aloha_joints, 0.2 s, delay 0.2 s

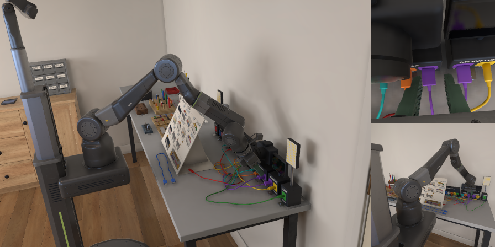R joints 28 63 62 26 28 -45, 691 -347 875, 52 -4 -85, -5 -100 1, 30. Torso joints 513. Base. Camera 25 -1458 1619, 28 89 -37, 94 -33 -7
[0.486, 1.096, 1.077, 0.452, 0.497, -0.785, 0.27, 0.513, 0.000, 0.000, 0.000]

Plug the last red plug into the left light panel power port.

[0.529, 1.069, 0.925, 0.157, 0.897, -0.554, 0.27, 0.513, 0.000, 0.000, 0.000]
